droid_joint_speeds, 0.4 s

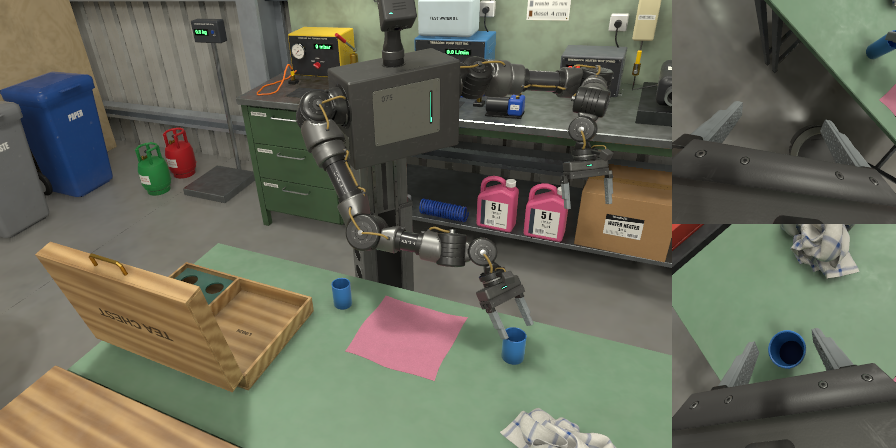R joints 42 -1 -54 67 -11 -64 57, 673 24 106, 63 11 -77, 17 -99 0, 75. L joints 58 73 -57 127 -75 -20 121, 462 403 258, 41 -12 -90, -27 -96 0, 110. Torso joints 883. Base. Camera 1536 -683 1102, -82 25 -52, 34 93 -9

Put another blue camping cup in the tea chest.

[-0.02, -0.04, -0.13, -0.30, 0.16, 0.28, -0.03, 0.31, 0.01, -0.01, 0.00, 0.00, -0.01, 0.00, 0.01, 0.00, 0.000, 0.000, 0.000, 0.000]
